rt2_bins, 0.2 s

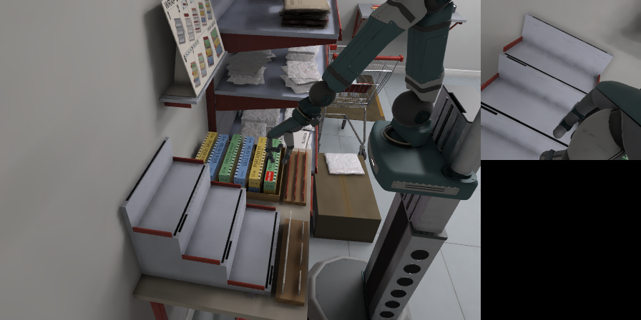R 453 173 1209, -4 31 -95, 99 -8 -7, 10, tips 15 29 125, 15 65 125, 6 44 75. Base. Camera 419 985 1845, 15 -77 -62, -98 -18 -1

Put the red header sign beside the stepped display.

0 119 145 94 135 125 133 228 128 128 128 128 128 128 128 128 128 128 128 128
